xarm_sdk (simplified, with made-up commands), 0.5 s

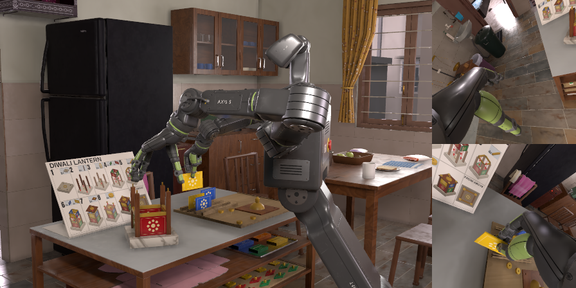R 498 -314 197, 2 -3 -100, 78 -63 3, 0, tips 15 39 124, 24 52 126, 7 54 125, -10 42 57, -22 41 52. L 313 399 326, 1 0 -100, -100 0 -1, 96, tips 15 12 123, 21 -106 124, 4 -106 125, -13 -107 122, -28 -104 102. Base. Camera -218 1554 574, 31 -94 -12, -95 -31 1
right.set_servo_cartesian([497.9, -314.2, 197.4, 178.0, 0.5, 50.8])
right.set_gripper_position(0)
right.move_thumb(15.2, 39.1, 124.3)
right.move_index(24.0, 52.3, 125.7)
right.move_middle(6.7, 53.8, 124.9)
right.move_ring(-10.3, 41.6, 56.7)
right.move_little(-21.8, 41.4, 51.7)
left.set_servo_cartesian([313.3, 398.8, 326.1, -179.7, -0.1, -90.0])
left.set_gripper_position(850)
left.move_thumb(15.1, 12.0, 123.1)
left.move_index(21.1, -105.7, 124.2)
left.move_middle(4.0, -106.2, 125.3)
left.move_ring(-12.5, -106.9, 121.5)
left.move_little(-28.1, -104.4, 102.2)
base.move(0.0, 0.0, 0.0)

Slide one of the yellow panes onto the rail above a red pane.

right.set_servo_cartesian([548.1, -183.5, 248.4, 176.8, 0.8, 41.8])
right.set_gripper_position(4)
right.move_thumb(16.2, 47.1, 121.4)
right.move_index(22.6, 47.2, 123.8)
right.move_middle(6.3, 50.9, 123.5)
right.move_ring(-10.5, 41.8, 56.5)
right.move_little(-21.5, 41.8, 51.2)
left.set_servo_cartesian([313.9, 399.6, 325.5, -179.7, -0.2, -90.0])
base.move(-0.1, -0.1, 0.0)
